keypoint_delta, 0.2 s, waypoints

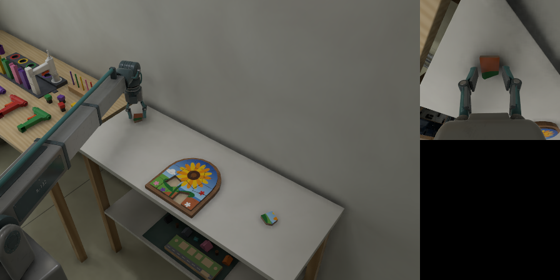R -341 1089 1410, 0 100 0, 100 0 9, 50. Base. Camera 1116, -1 66 75, 100 2 0

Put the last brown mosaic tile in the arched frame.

R500504499500500501500501503 B500501500
